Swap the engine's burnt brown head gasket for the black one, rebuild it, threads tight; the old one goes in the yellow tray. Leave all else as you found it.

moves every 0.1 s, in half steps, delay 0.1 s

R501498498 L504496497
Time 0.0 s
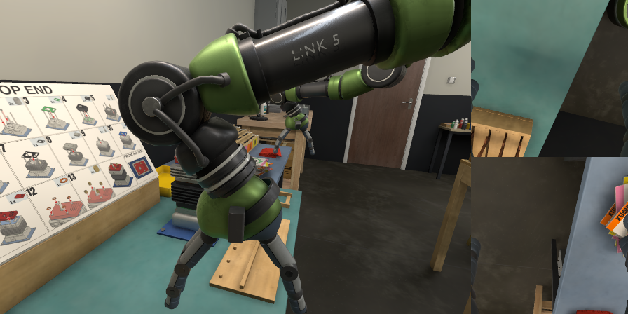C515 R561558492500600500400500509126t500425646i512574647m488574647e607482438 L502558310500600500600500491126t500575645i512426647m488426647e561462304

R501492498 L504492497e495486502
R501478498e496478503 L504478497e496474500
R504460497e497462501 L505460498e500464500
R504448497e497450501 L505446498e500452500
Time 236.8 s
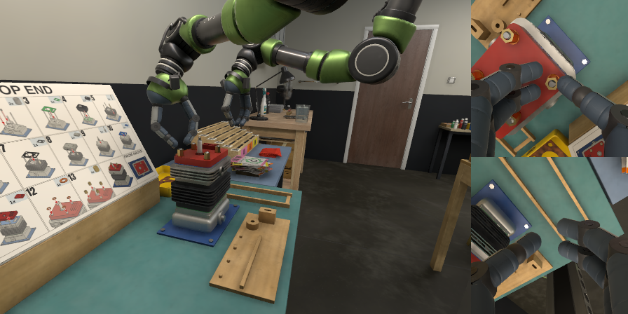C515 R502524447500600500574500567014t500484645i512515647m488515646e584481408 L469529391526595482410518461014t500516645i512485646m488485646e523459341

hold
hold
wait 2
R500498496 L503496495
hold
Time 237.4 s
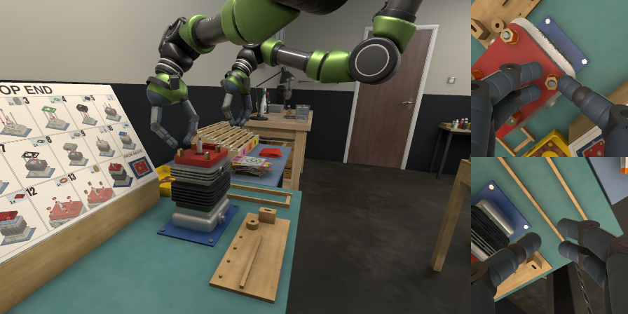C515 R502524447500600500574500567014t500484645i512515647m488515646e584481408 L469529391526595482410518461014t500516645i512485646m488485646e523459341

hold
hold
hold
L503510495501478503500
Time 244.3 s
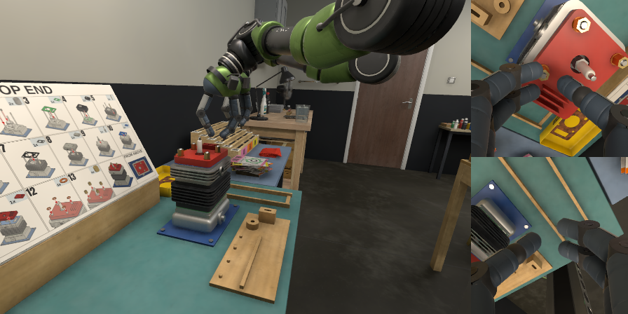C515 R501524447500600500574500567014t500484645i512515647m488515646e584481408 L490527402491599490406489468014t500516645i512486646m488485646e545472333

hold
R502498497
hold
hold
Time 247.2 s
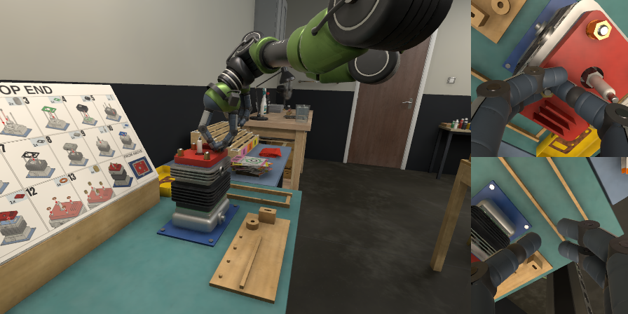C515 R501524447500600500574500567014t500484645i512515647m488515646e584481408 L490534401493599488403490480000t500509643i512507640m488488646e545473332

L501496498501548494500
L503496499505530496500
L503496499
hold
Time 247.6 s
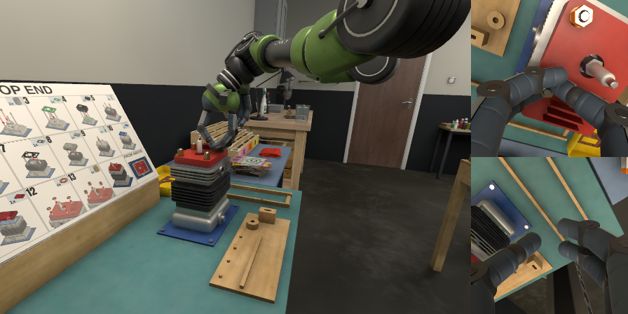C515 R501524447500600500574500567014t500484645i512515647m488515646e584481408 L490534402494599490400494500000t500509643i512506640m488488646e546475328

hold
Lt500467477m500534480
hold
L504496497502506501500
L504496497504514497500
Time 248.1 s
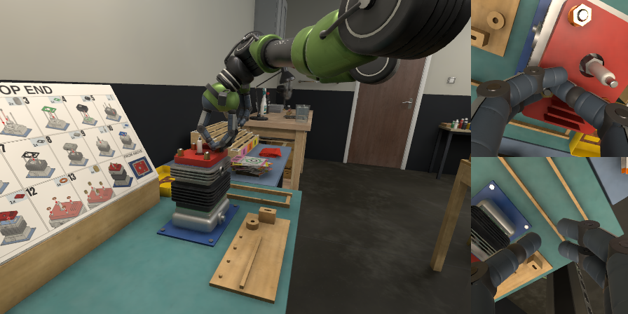C515 R501524447500600500574500567014t500484645i512515647m488515646e584481408 L490534402494599491400494501000t500509643i512506640m488488646e546475327

L503498499507524495500
R502498497 L501498498512536491500
L501498498512540491500
L501498498511538492500
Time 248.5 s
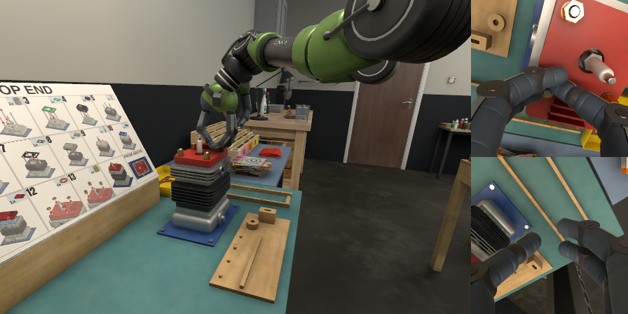C515 R501524447500600500574500567014t500484645i512515647m488515646e584481408 L489534402498600497401498517000t500509643i512506640m488489646e547477323

L501498498507528495500
hold
hold
hold
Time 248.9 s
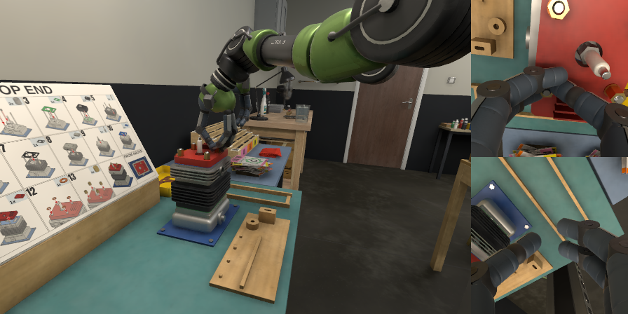C515 R501524447500600500574500567014t500484645i512515647m488515646e584481408 L489534402500600500404500528000t500508643i512506640m488488646e547478320

hold
L504498497500510500500t500468478m500535479
L504498497500518500500
L503498499500530500500
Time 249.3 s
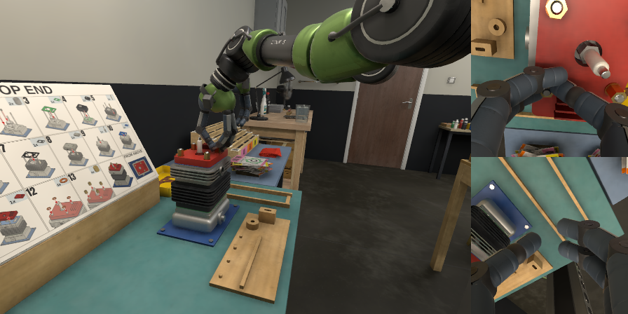C515 R501524447500600500574500567014t500484645i512515647m488515646e584481408 L489534402500600500405500532000t500508643i512506640m488488646e547478320

L503498499500538500500
L503498499500538500500
L503498499502534501500
hold
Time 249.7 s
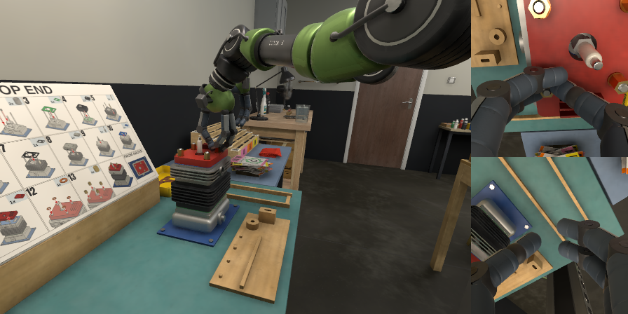C515 R501524447500600500574500567014t500484645i512515647m488515646e584481408 L489534402500600500413500549000t500508643i512506640m488488646e547479318

hold
L504498497500506500500
hold
hold
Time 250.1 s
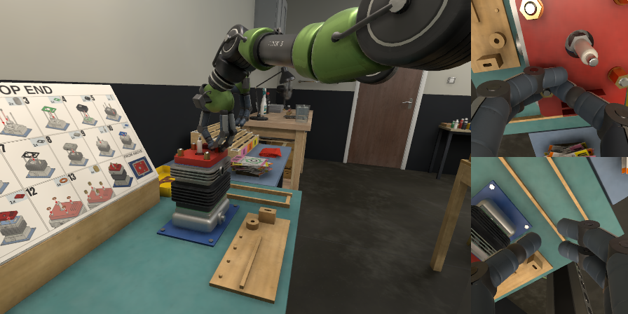C515 R501524447500600500574500567014t500484645i512515647m488515646e584481408 L489534402500600500415500553000t500508643i512506640m488488646e547479317

hold
L505498498500498500500t500483491i500508495m500519491
L505496498500492500500t500501500i500501500m500501500
L505496498500488500500t500501500i500499500m500499500
L504494497500488500500t500502500i500497500m500497500
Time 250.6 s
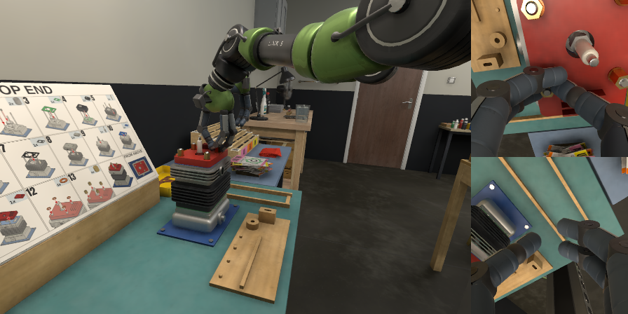C515 R501524447500600500574500567014t500484645i512515647m488515646e584481408 L489534402501600500414501550000t500511644i512506640m488487647e547479318

L503492499500488500500t500501500i500497500m500497500
L503490499500488500500t500501499
L503482499499490502500i500495501
L504474497500488500500i500493502m500501500
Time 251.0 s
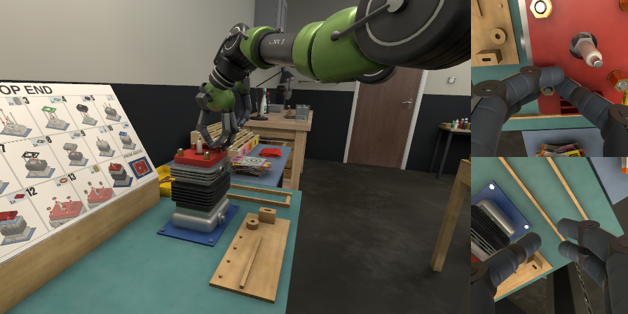C515 R501524447500600500574500567014t500484645i512515647m488515646e584481408 L489533402501600500410501544003t500513644i512503640m488484647e547479318

L501456494500474500500t500500501i500489504
L497444485500454500500t500502502i500488504m500501500
L491444458500438500500i500490504
L485456432500430500500t500502501i500493502
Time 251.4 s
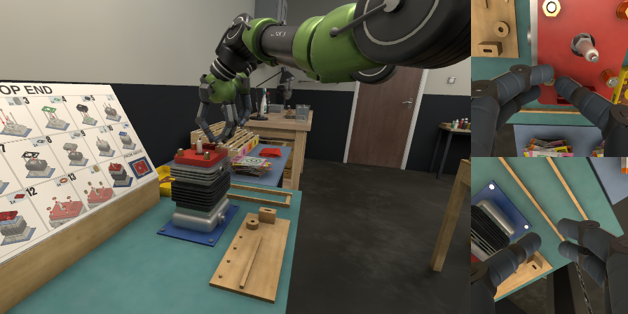C515 R501524447500600500574500567014t500484645i512515647m488515646e584481408 L489526401501600500404501528009t500514645i512491644m488485647e547478320

L482484417500428500500i500495502
L483508420499428502500i500497501
L488530439497430501500
L494540462497434501500
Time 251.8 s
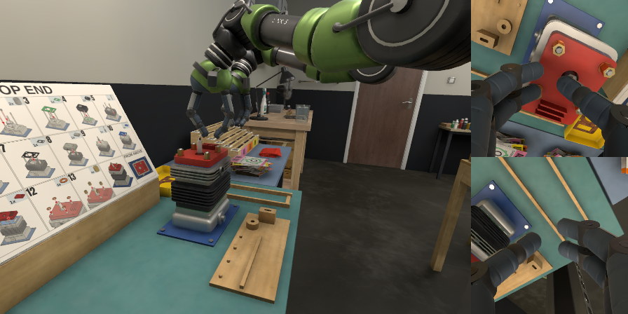C515 R501524447500600500574500567014t500484645i512515647m488515646e584481408 L486524389500600501401500488013t500515645i512486646m488485647e547479316

L496532482498452499500t500501500
hold
hold
hold
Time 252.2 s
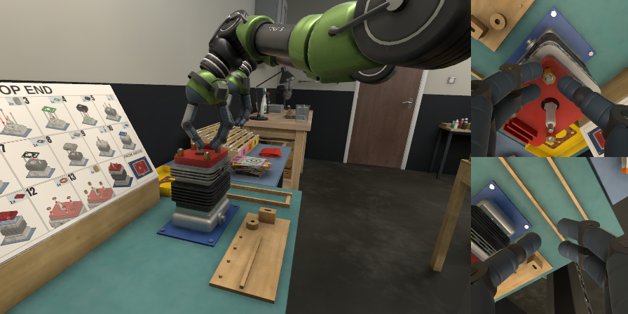C515 R501524447500600500574500567014t500484645i512515647m488515646e584481408 L485529385501600500407501463014t500516645i512485647m488485647e546478318

hold
hold
L504504497502482501500
L504510497501464503500
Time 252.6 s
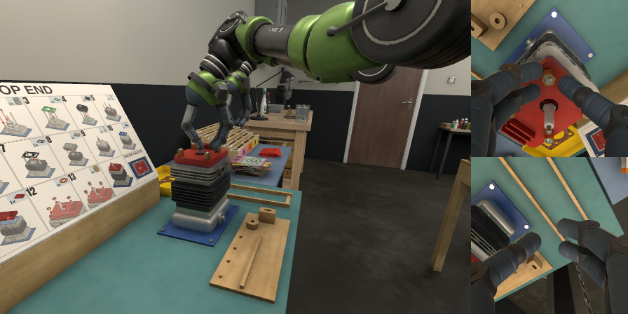C515 R501524447500600500574500567014t500484645i512515647m488515646e584481408 L485529385501600500407501462014t500516645i512485647m488485647e546478318

L505514498499450502500
L504514500499450502500
L503514499500462500500
L501514498
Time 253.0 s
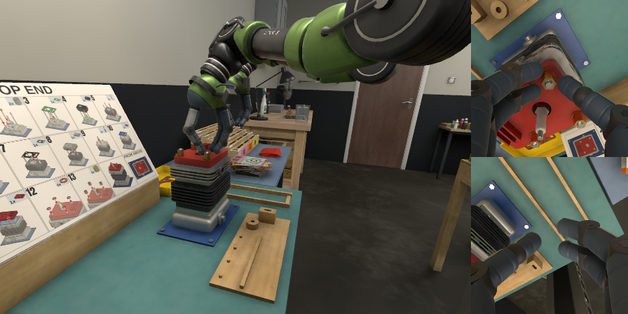C515 R501524447500600500574500567014t500484645i512515647m488515646e584481408 L486531386500600500420500440014t500516645i512485647m488485647e544477322

L502514497
L502510497t500497500i500504500m500505500
L502506497t500496500i500505500
Lt500496500i500505500m500506500
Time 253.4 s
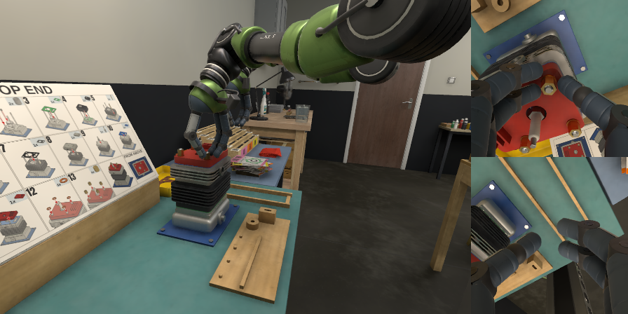C515 R501524447500600500574500567014t500484645i512515647m488515646e584481408 L486533386500600500424500435011t500515645i512487647m488487647e544477322

Lt500496500i500505500m500500499
Lt500501500i500505500m500500499
Li500505500
Lt500492497i500505498m500508498
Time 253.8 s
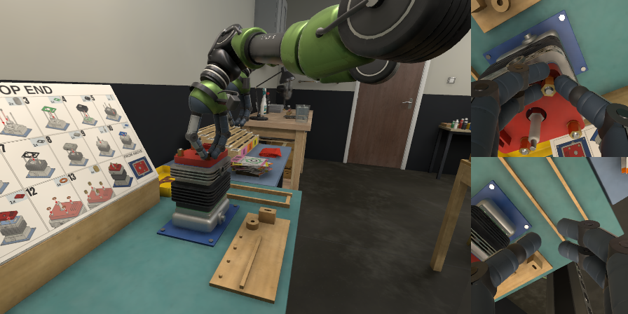C515 R501524447500600500574500567014t500484645i512515647m488515646e584481408 L486534386500600500424500435007t500514645i512493647m488487647e544477322

Lt500477488i500515491m500520491
Lt500474486i500516490m500522490
Lt500481490i500509495m500519492
L503498499500502500500t500479488i500508496m500522489
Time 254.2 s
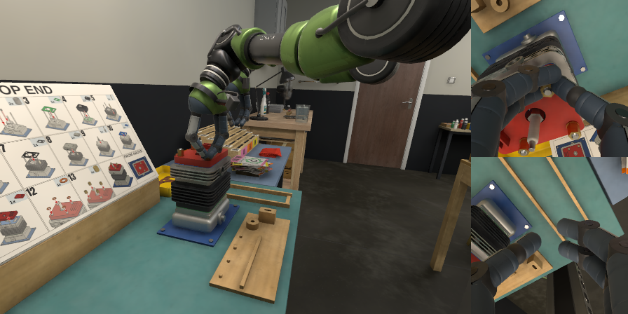C515 R501524447500600500574500567014t500484645i512515647m488515646e584481408 L485534385500600500424500435000t500509644i512503641m488488647e544477322

L503498499500510500500t500477487i500509495m500525488
L501498498500520500500t500475485i500510494m500526487
L501498498500536500500t500472482i500513492m500529484
L501498498500546500500t500469479i500515490m500531482
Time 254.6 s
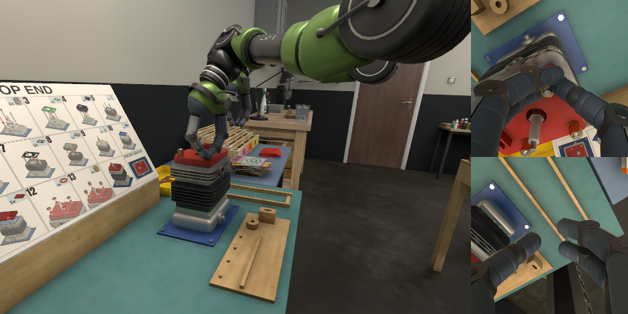C515 R501524447500600500574500567014t500484645i512515647m488515646e584481408 L485534385500600500420500440000t500509644i512504641m488489647e544477321

L501498498499546502500t500467476i500517489m500534480
L501498498499540502500i500516489
Li500515489
L503498499500516500500m500534479
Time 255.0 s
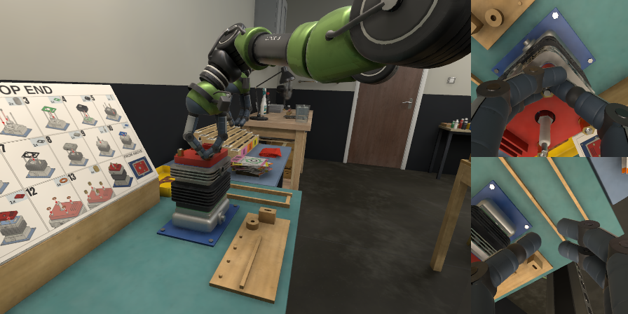C515 R501524447500600500574500567014t500484645i512515647m488515646e584481408 L485534385500600500409500459000t500509643i512506640m488488646e546478318

hold
hold
hold
hold
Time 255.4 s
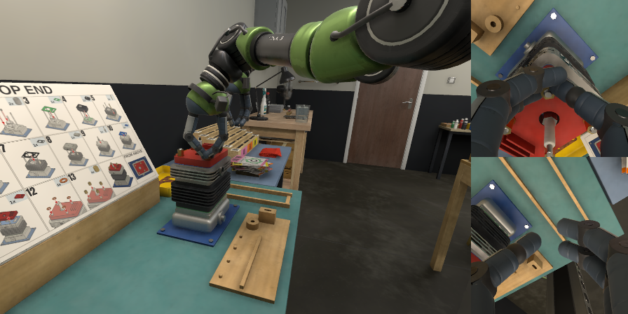C515 R501524447500600500574500567014t500484645i512515647m488515646e584481408 L485534385501600500406501465000t500508642i512506640m488488647e547479317

L497496505501508503500t500471480m500535478
L492494510503516504500t500476482m500531482
L487494502501530503500t500486490i500513493m500529483
L487494499502542501500
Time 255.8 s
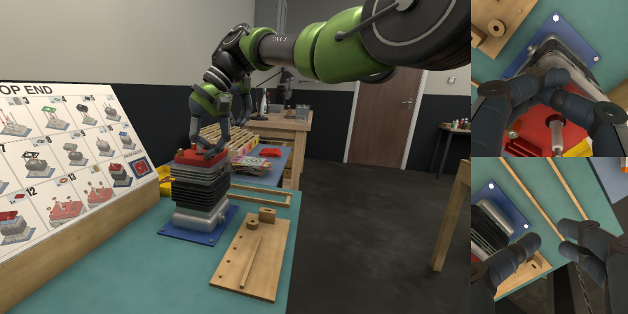C515 R502524447500600500574500567014t500484645i512515647m488515646e584480408 L487534385500600500404500471000t500492634i512509637m488494644e547479316

L490496494502542501500
L494498490t500484489i500514491m500526484
hold
Lt500484488m500527484
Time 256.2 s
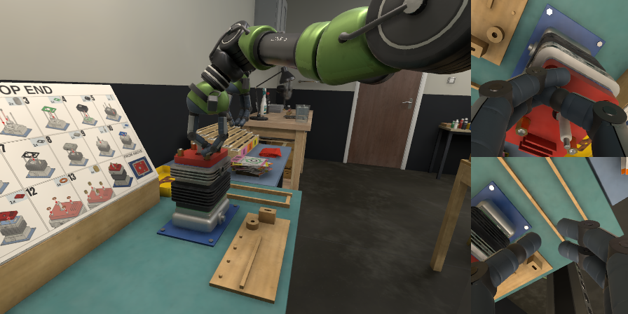C515 R501524447500600500574500567014t500484645i512515647m488515646e584481408 L485534386500600501400500490000t500491635i512509639m488497644e548480314

Lm500527483
L500498496500500500500t500484487i500515491
Lm500527483
hold
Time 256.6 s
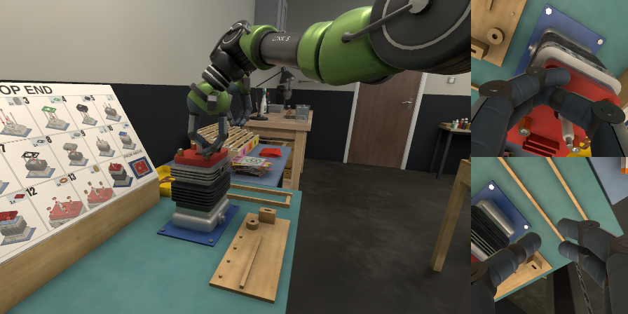C515 R501524447500600500574500567014t500484645i512515647m488515646e584481408 L486534387500600501400500491000t500491635i512509639m488498644e549480313

Lt500483487i500515490
hold
hold
L496500491499494502500t500488491i500510494m500521487
L492500486499490502500t500504502i500495503m500505497
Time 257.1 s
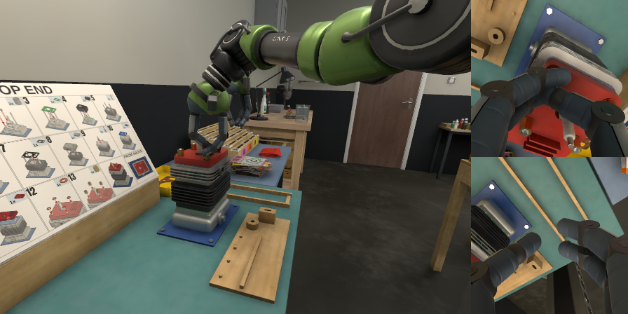C515 R501524447500600500574500567014t500484645i512515647m488515646e584481408 L486534387500600501400500491000t500491635i512509639m488498644e548480314

L490498485497486501500t500521508i500480508m500490502
L492498486497486501500t500524509i500477508m500486503
L493498487498486499500i500479507m500486502
L495496488500486500500t500523509m500487503
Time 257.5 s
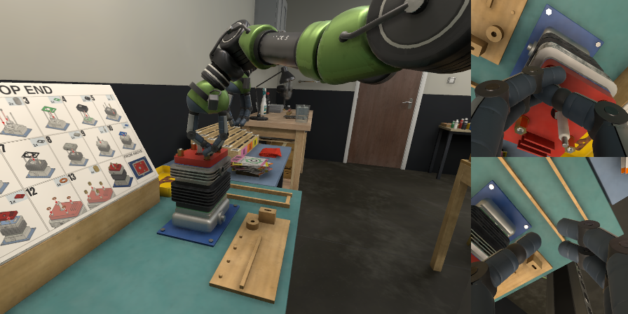C515 R502524447500600500574500567014t500484645i512515647m488515646e584480408 L485533386500600500401500485000t500495636i512505640m488489646e548480315

L496490491500488500500t500522508m500496501
L497484494500490500500i500478509m500501500
L499478497500490500500t500520507m500503499
L500476500500488500500
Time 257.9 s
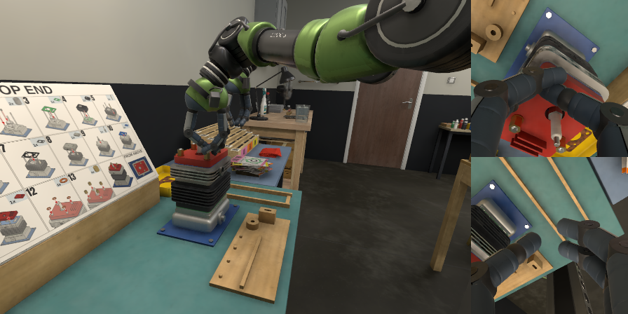C515 R501524447500600500574500567014t500484645i512515647m488515646e584481408 L485531385500600500402500478000t500504639i512501642m488482648e547479315

L503480499500490500500
Lt500503501i500497500
Lt500501501
Lt500500501i500500499
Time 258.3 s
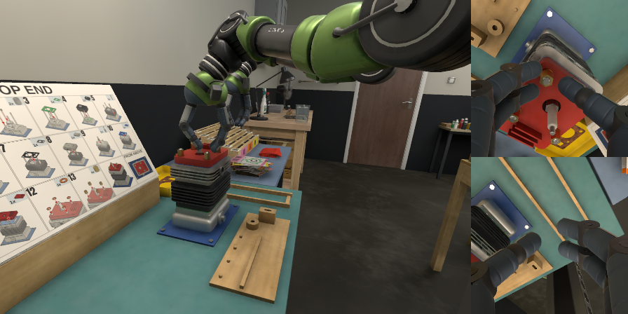C515 R501524447500600500574500567014t500484645i512515647m488515646e584481408 L485529385500600500404500474016t500517644i512484648m488484647e547479316

hold
Lt500499501
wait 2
L501500498
L500500500
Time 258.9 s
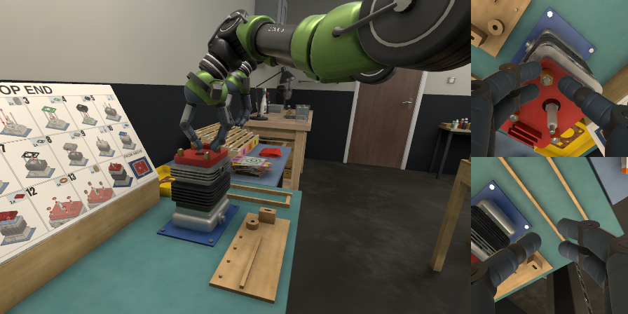C515 R501524447500600500574500567014t500484645i512515647m488515646e584481408 L485529385500600500404500474016t500517645i512484647m488484647e547479316

Li500500499m500501499
hold
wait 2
R483500472497488489500 L497492473500510500500t500507500i500493500m500493500
R463504443496476479500 L489486446500522500500t500515500i500485500m500485500
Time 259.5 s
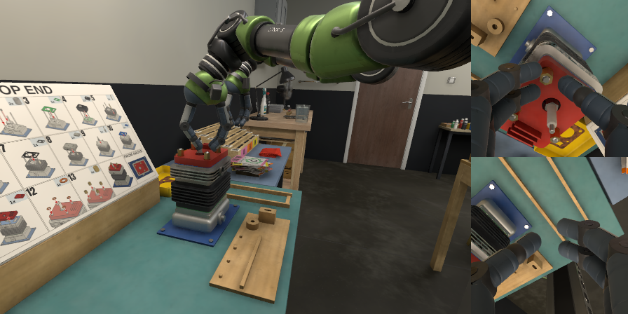C515 R501524447500600500574500567014t500484645i512515647m488515646e583480408 L484529385500600500403500474015t500517645i512484646m488485646e547479316

R440506411493466471500 L480478413500530500500t500522500i500478500m500478500
R425508392495462468500 L472474390500534500500t500525500i500474500m500474500
R419508379496460466500 L468470377500534500500t500524500i500476500m500475500
R418508376499460465500 L469468375501534503500
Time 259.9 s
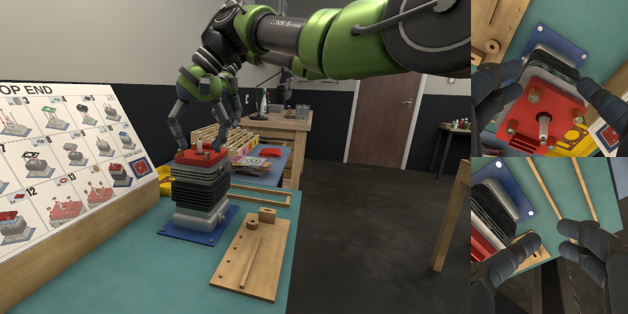C515 R492526433517599498559491580015t500484645i512515647m488515646e568475410 L481526372501600500401501490066t500542645i512459647m488460647e552482304

R422508381501462466500 L473470384501534503500
R428508391502462467500 L477474398499534502500
R440508407502462467500 L480478418499534502500i500498500
R454506426503464470500 L485482437499532502500
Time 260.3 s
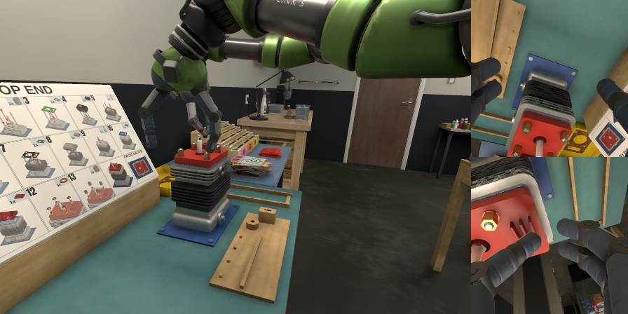C515 R480527417534594503540482590015t500484645i512515647m488515646e552467408 L476521355500600500400500507089t500554645i512448647m488448647e556483296

R473502453503474479500 L491488458499522502500
R489500475 L496492479500512500500
hold
hold
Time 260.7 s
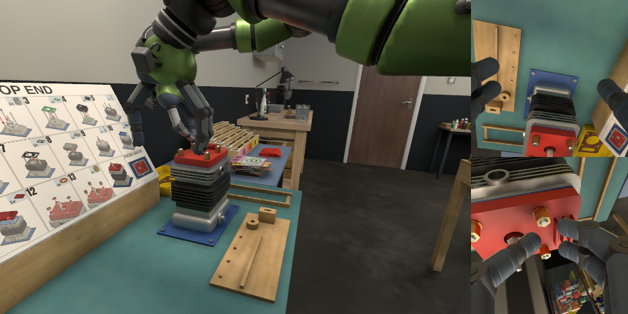C515 R474528407546588512522476595015t500484645i512515647m488515646e535454404 L473519346500600500402500522090t500554645i512447647m488447647e559484293

hold
hold
hold
hold
